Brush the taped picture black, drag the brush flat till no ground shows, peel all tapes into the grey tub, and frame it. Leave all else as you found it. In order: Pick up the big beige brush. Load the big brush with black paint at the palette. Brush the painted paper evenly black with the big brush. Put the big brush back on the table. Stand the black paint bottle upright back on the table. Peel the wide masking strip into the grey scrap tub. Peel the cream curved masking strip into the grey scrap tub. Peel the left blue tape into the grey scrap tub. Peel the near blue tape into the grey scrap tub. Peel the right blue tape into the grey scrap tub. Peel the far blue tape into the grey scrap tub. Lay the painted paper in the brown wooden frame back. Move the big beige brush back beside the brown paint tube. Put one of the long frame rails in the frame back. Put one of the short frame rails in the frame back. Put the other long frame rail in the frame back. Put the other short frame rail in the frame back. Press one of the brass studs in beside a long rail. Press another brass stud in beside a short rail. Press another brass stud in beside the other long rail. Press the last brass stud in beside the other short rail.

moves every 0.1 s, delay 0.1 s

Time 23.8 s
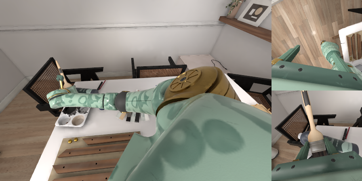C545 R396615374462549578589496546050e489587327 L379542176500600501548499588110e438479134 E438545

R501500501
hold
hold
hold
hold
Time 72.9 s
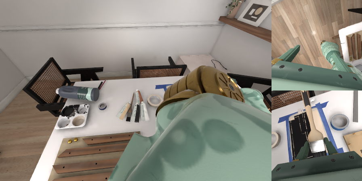C545 R608621356500580560600498502050e588575253 L379542176500600501548499588110e438479134 E438545

R499538504499500500500e489522510
R500541506497500500500e490522514
R500534507497500499500e494516515
R499520509498500499500
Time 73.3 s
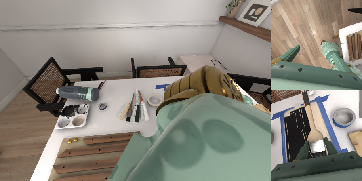C546 R607633357500581558600499502050e584582257 L379542176500600501548499588110e438479134 E438545

R498506510
R499500512
R499499514500501500500
R498499523500502500500
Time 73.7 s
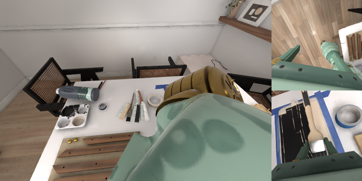C545 R607639362500582557600498502050e585584262 L379542176500600501548499588110e438479134 E438545

R498500532500502500500
R499500535500503500500
R498499536501503500500e500507533
R498499536501503500500e498507534
